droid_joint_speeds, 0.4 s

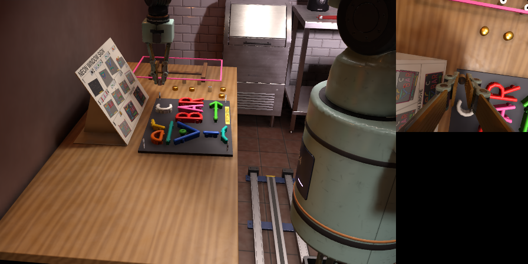R joints 52 65 77 -1 38 36, 602 -748 108, 1 -2 -100, -100 -3 -1, 16. Torso joints 319. Base. Camera 337 770 694, 6 -87 -48, -100 -8 2

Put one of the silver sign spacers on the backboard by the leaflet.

[-0.01, 0.04, 0.01, 0.00, -0.05, 0.01, 0.95, 0.000, 0.000, 0.000, 0.000]
